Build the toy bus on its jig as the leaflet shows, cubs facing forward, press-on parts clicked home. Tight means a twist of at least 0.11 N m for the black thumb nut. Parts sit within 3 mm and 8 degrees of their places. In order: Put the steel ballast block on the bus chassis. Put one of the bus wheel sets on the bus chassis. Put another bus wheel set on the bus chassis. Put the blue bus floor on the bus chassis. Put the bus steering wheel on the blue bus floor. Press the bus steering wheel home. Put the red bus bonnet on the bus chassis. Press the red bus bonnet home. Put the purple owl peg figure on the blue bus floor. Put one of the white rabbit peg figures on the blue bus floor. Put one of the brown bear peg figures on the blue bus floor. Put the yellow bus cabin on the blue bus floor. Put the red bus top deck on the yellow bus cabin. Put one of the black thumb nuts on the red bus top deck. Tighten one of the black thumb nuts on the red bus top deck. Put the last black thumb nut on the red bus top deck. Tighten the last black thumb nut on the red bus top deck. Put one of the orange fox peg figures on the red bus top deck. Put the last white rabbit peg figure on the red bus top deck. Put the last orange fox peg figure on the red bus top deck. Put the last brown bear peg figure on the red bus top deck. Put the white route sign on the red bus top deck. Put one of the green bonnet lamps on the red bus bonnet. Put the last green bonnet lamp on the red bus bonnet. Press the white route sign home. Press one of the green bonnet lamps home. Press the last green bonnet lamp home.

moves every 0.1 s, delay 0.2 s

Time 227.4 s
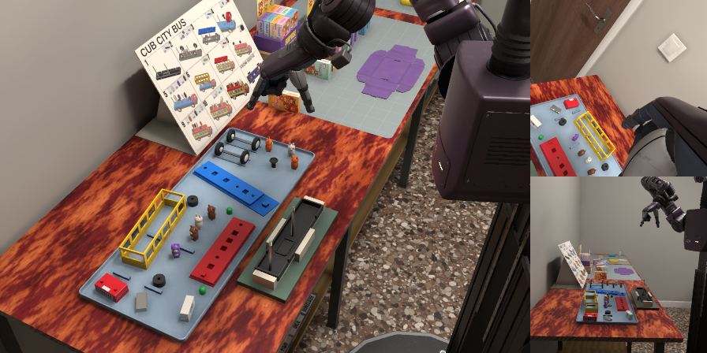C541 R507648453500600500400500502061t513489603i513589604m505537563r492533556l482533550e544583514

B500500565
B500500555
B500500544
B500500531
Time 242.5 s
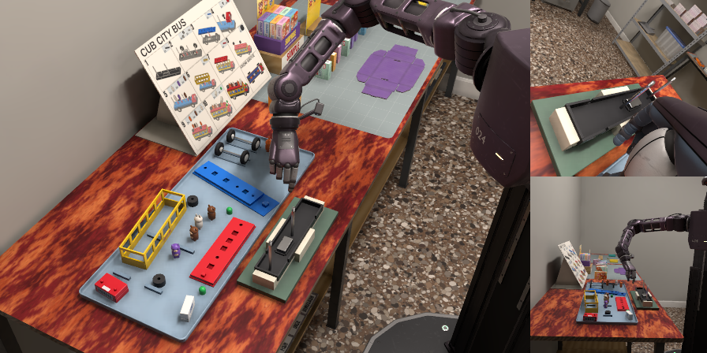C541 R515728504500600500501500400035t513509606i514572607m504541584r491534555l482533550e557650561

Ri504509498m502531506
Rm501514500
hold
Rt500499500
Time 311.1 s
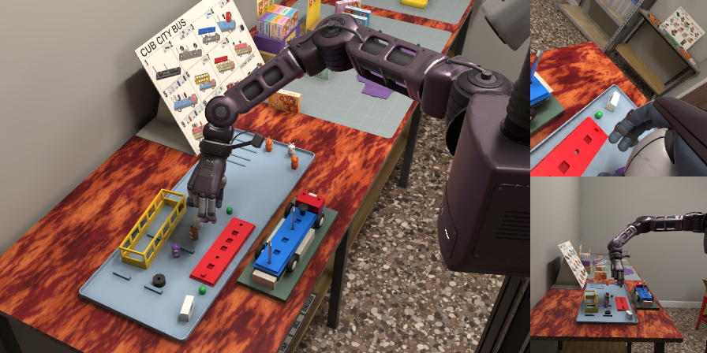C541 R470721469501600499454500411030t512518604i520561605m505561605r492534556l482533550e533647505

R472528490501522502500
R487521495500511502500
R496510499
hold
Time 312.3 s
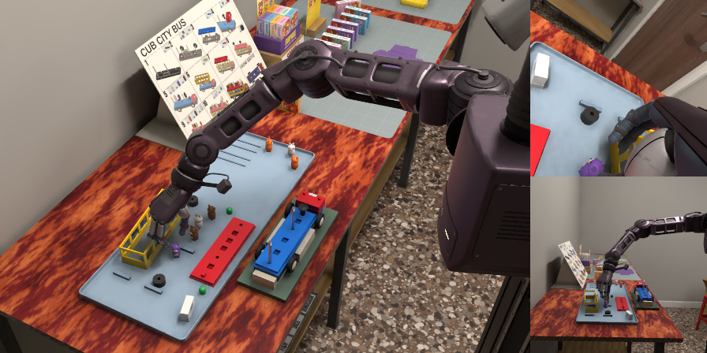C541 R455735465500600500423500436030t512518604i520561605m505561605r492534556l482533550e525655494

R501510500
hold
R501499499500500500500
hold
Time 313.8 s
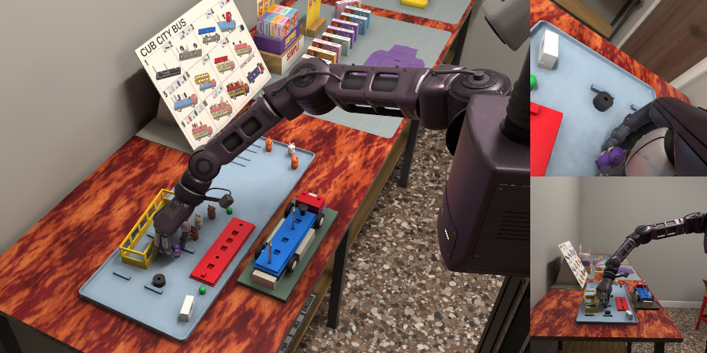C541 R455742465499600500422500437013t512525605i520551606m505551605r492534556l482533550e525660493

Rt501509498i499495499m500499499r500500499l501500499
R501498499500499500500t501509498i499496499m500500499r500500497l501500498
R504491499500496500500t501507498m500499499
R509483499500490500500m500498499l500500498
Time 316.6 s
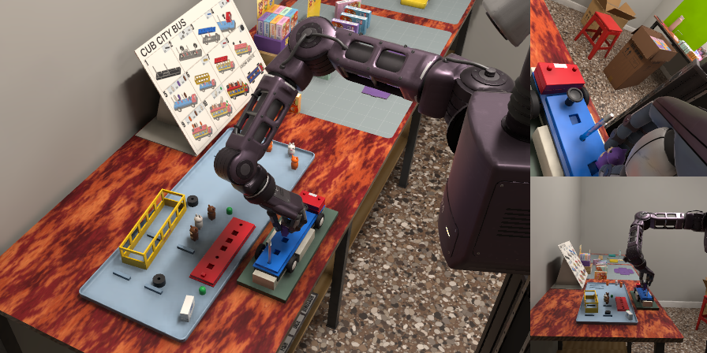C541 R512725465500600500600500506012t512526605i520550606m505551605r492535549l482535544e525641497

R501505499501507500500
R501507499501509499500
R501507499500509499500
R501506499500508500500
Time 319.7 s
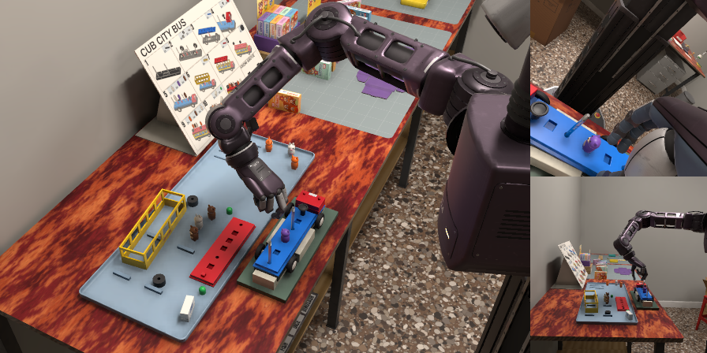C541 R501716470501600500570499428026t513520605i520559606m505559605r492534555l482533550e534639507

R477507509500542501500e516514513
R477508510500542501500e517513513
R478508510500542501500e516513512
R478508510501542500500e515509510
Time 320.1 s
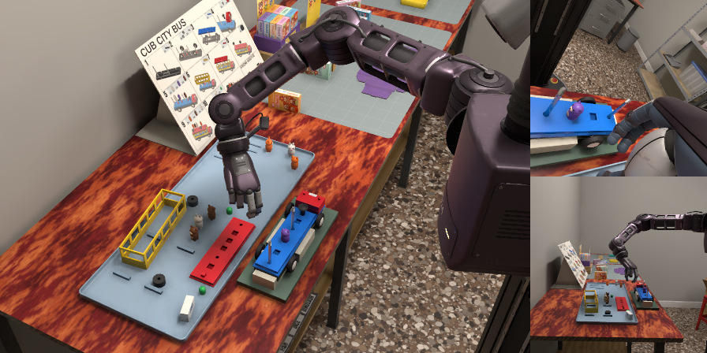C541 R492719473501600500526500404026t513520605i520559606m505559605r492534555l482533550e538643510

R478508509501542501500e511506508
R478508509501542501500e509500506
R477508509500542501500e504496503
R477508509500542501500e499494500
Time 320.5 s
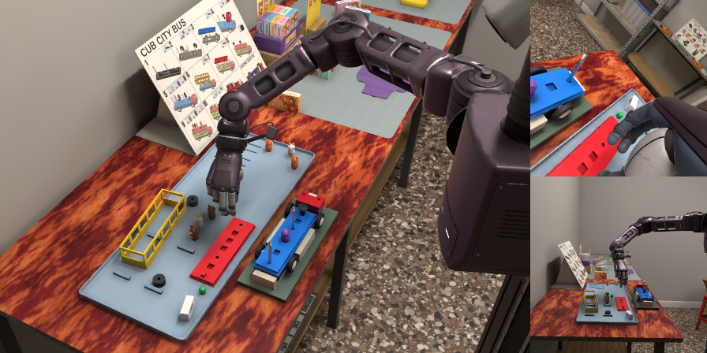C541 R482723478501600500462501407026t513520605i520559606m505559605r492534555l482533550e544646514

R477509509501542501500e495492497
R480509507501538501500e487488492
R484508505501531501500e483483488
R488505503500521501500
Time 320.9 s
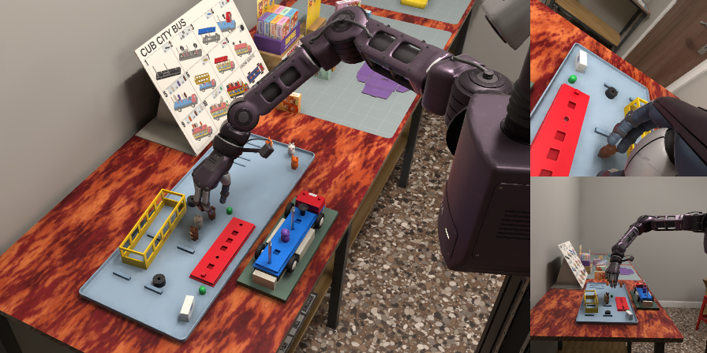C541 R474726482501600500422501437026t513520605i520559606m505559605r492534555l482533550e543644514

R492503501500514500500e482484485
R495502501500511500500
R496502501500510500500e497502498
R495505501500513500500
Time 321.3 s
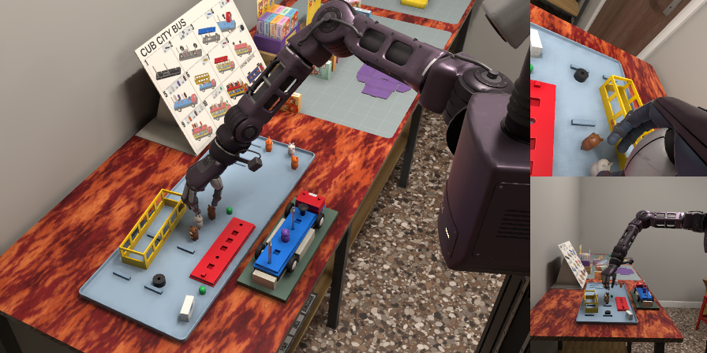C541 R469728484500600500408500462026t513520605i520559606m505559605r492534555l482533550e535637507

R491512505501520500500
R489512506501521500500
R492508504501514501500
R497502500
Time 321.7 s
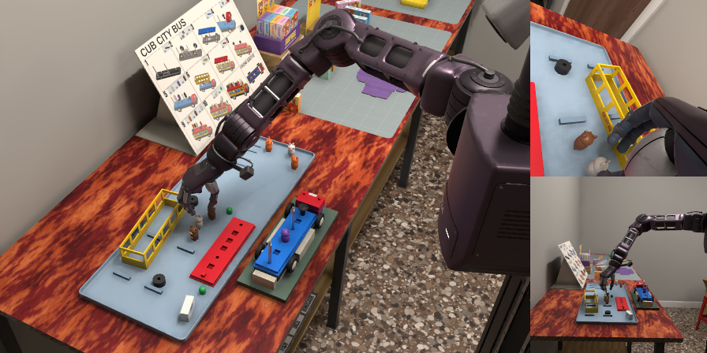C541 R466732485501600500401501484026t513520605i520559606m505559605r492534555l482533550e537647510

hold
hold
hold
hold
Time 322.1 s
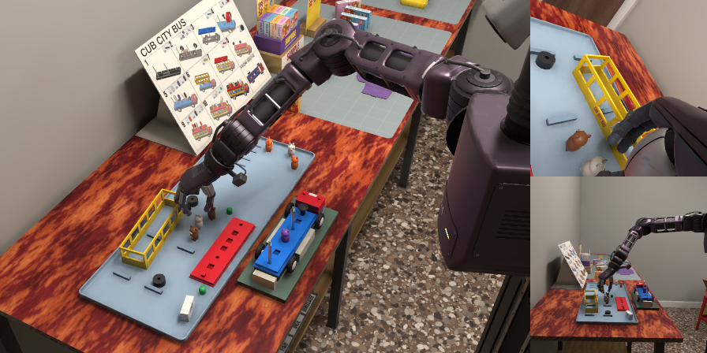C541 R465733486500600500401500488026t513520605i520559606m505559605r492534555l482533550e538649510

R501512499t500502500i500499500m500499500
R501524499500501500500
R501527499t500501500
R500519499
R501510499
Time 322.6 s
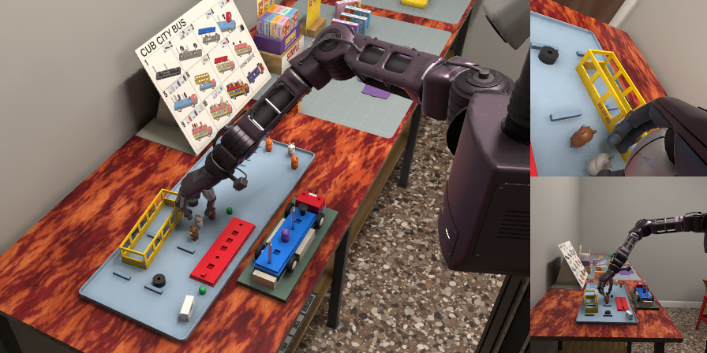C541 R465739486500600500401500489024t513521605i520558606m505558605r492534555l482533550e537654508

hold
hold
hold
hold
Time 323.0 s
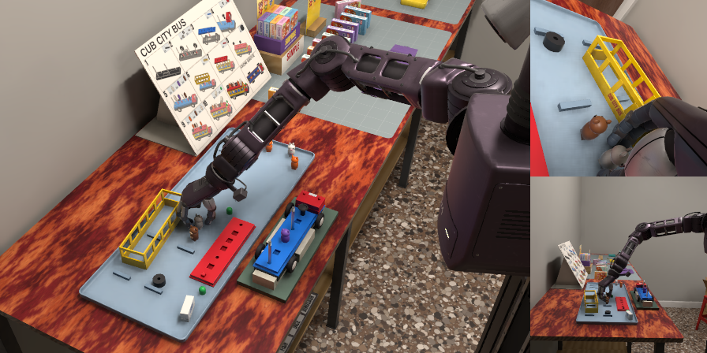C541 R465743486500600500401500489024t513521605i520558606m505558605r492534555l482533550e536656507

Rt500505500i500494500m500495500
hold
Rt500505500i500493500m500495500
Rt500505500i500493500m500495500
Rt500501500i500495500m500495500
Rt500503499i499497499m500499500
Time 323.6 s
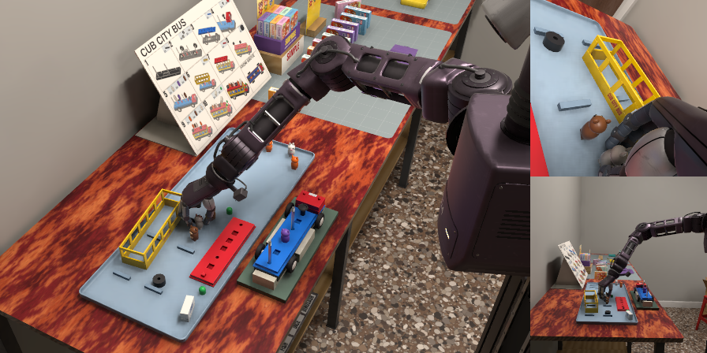C541 R465743486500600500401500489014t513525605i520551606m505553605r492534555l482533550e537656507

Rt501508497i499496498m500499498r500500499l500500499
Rt501511496m500498498r500500497l500500498
R501498499t501510497i499495498
R501490499m500496499l501500498
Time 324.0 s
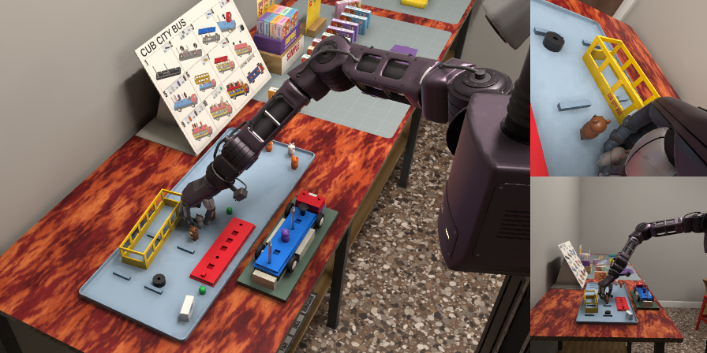C541 R465743486500600500401500489012t513526604i520550606m505552605r492534555l482533549e537656507

R503479498t501508498r500500498l501500498
R510466492r500500498e510477513
R520461486500501500500
R532468477r500500498l500500498
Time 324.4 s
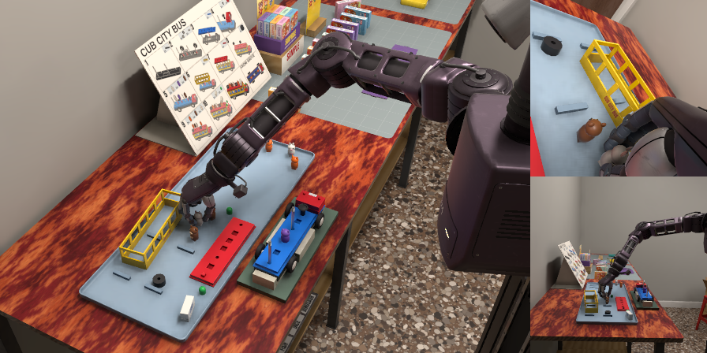C541 R466738485500600500401500489011t513527604i520550606m506552605r492534552l483533547e539651510

R541480472500502500500
R545491469
R546497468499502500500
R546501467499502500500r499501499l500501499e512509505
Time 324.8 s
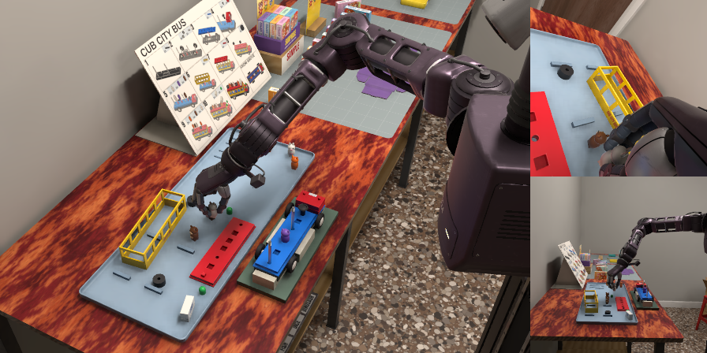C541 R478727477500600501400500491011t513527604i520549606m506551605r492534550l483533545e548649517

R545501468e508508503
R542501470500502500500e504510500
R539502473e502511499
R530504478500501499500
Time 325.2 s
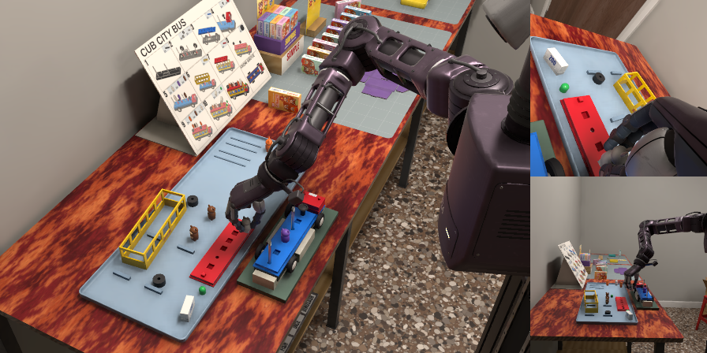C541 R496726465499600500400499493011t513527604i520549606m506551605r491535549l482534544e552653518

R522505484
R511504492
R505502496
hold
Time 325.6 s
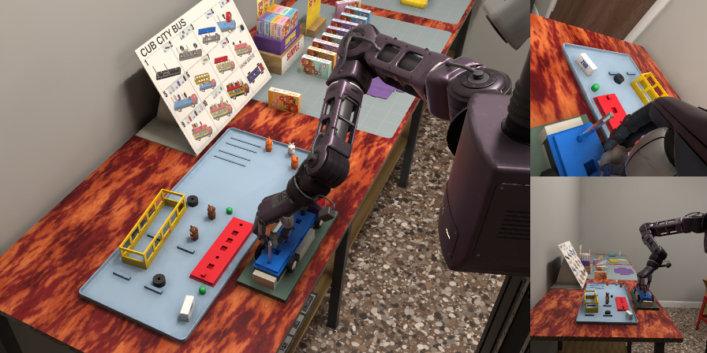C541 R507728457500600500400500495011t513527604i520549606m506551605r491535549l482534544e551656517

R500500499
hold
hold
R500501499500504500500
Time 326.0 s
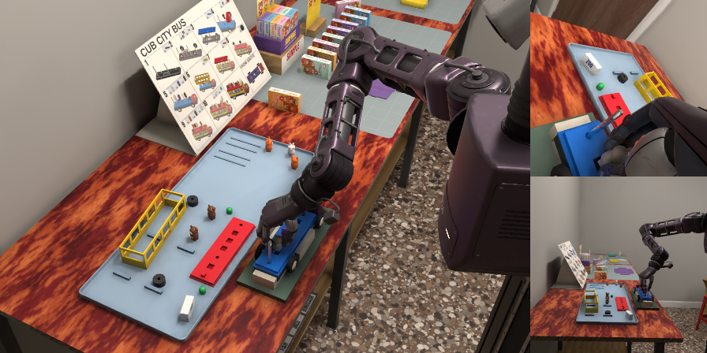C541 R508728457500600500400500495011t513527604i520549606m506551605r491535549l482534544e551657517

R499503499500506500500
R499504498500508500500t502508498m499496498r500501499l500501500
R498504498500507501500
R499504499500505501500
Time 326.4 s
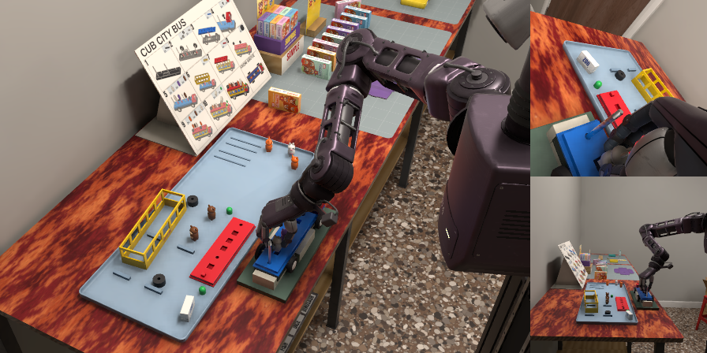C541 R507729457500600500400500501011t513527604i520549606m505551605r491535548l482534544e550658516

R500504499
R501506499
R501506499
R500506500
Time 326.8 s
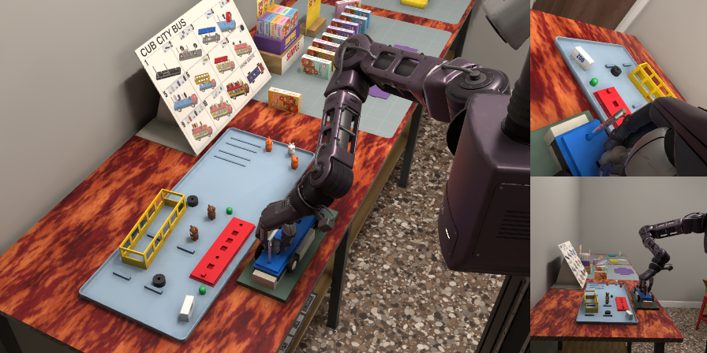C541 R507731456499600500400499506011t513526604i520549605m505550604r491535548l482535544e549660515

R500504500
Rm500499500
hold
hold
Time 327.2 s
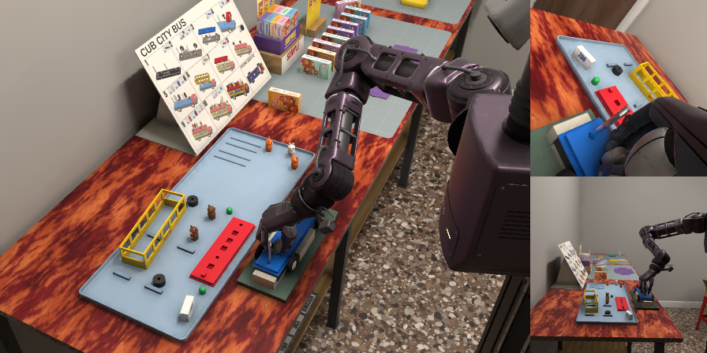C541 R507732456499600499400499506011t514526604i520548605m505550604r491535548l482535544e549660515

R500500500
R500498500
R499495500501499499500
R500493499501497500500t500509498i499496499
R500494499500495500500
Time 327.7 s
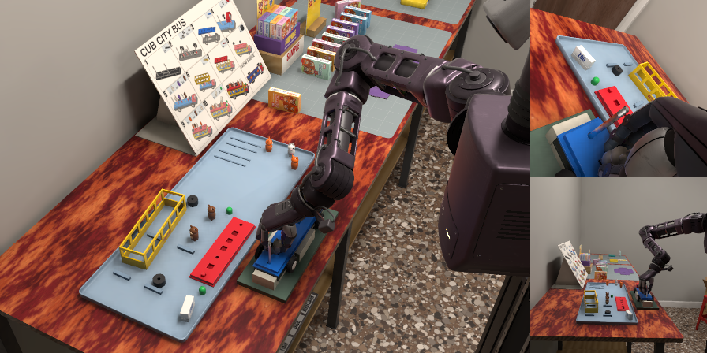C541 R507731457499600500400499505011t514526604i520549605m505551604r491535548l482535544e549660515

R501497499499493500500
R501499499500495500500
hold
R500500499500499500500
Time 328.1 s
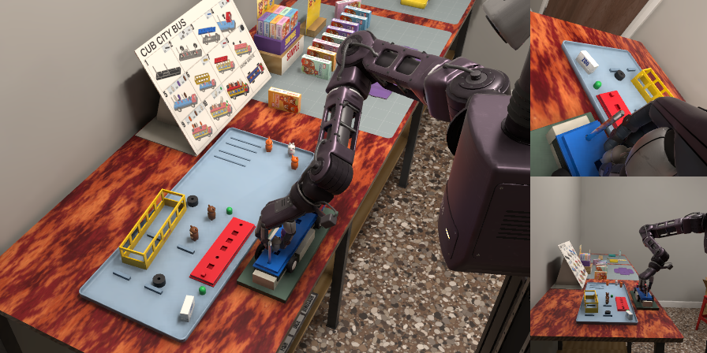C541 R507729456499600499400499499011t513527604i521550606m505552605r491535548l482535544e550658516

R500500499
hold
hold
R500501499
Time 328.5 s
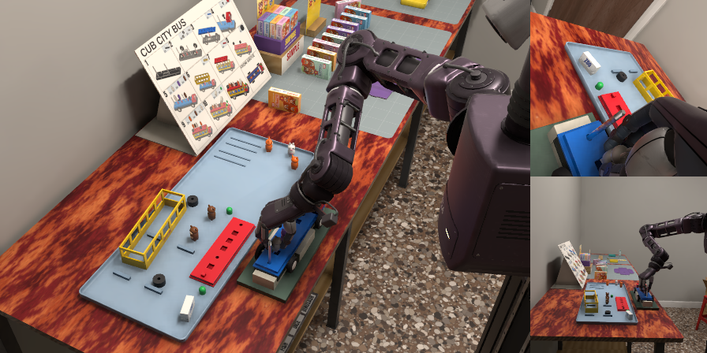C541 R507729456499600499400499497011t513527604i521550606m505552605r491535548l482535544e551658517

R501502500
R501503500500499500500
R500502500
R500502498
hold
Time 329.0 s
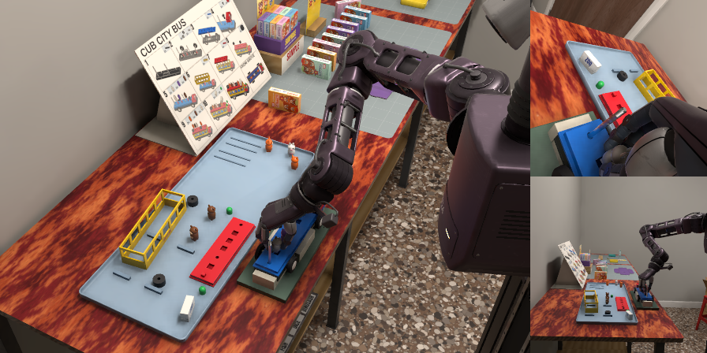C541 R507730457499600499400499496011t513527604i521550606m505552605r491535548l482535544e551658517

R501501498
R502500500
R501500500
R500500500
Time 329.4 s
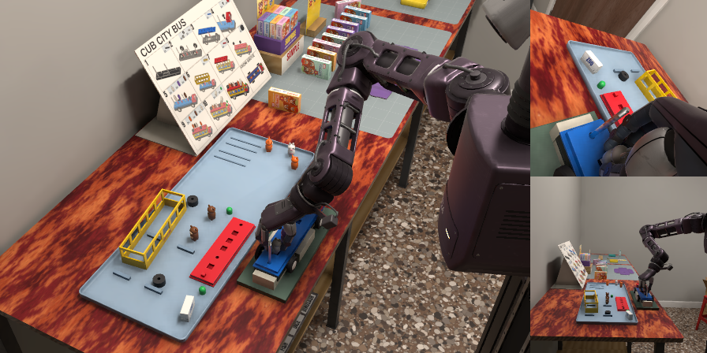C541 R507731456499600499400499496011t513527604i521550606m505552605r491535548l482535544e551659516

R499500499
R499501498
R500502498t499507498i498494498m501496499
R501503499
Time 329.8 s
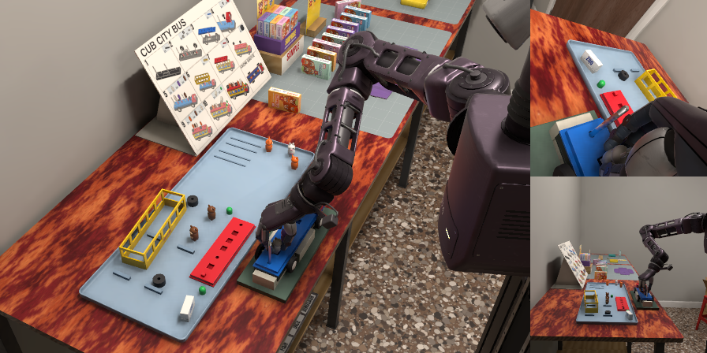C541 R507731457499600499400499496011t513527604i521550606m505552605r491535548l482535544e551659516

R501503500
R501504500
R501504500
hold
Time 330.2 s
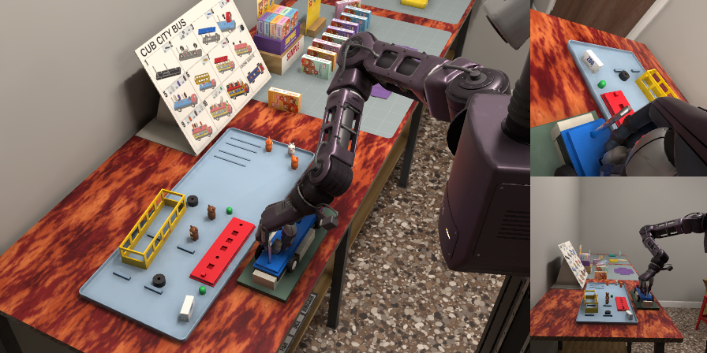C541 R507731456499600499400499496011t512527604i520549605m505551605r491535548l482535544e551659516

hold
R500491501e500492502
R499479505t501509498i499496499m500498500e503482506
R494475519499500498500t501507498e515476512
